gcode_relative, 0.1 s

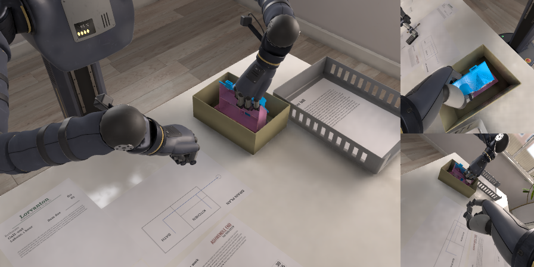R 550 -83 136, -4 1 -100, 0 100 1, 0, tips 33 78 94, 29 110 121, 5 40 64, -10 38 59, -22 38 55. L 463 237 78, -19 32 -93, 3 95 32, 7, tips 15 -35 124, 21 -57 126, 5 -56 124, -12 -54 121, -28 -55 109. Camera 995 -384 764, -54 45 -71, 66 75 -2

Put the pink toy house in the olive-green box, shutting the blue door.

T1 G91 G1 X0.2 Y-1.2 Z-20.9 A-0.1 B-0.7 C0.3 S0.0
T2 G91 G1 X0.0 Y0.0 Z0.0 A0.0 B0.0 C0.0 S0.0
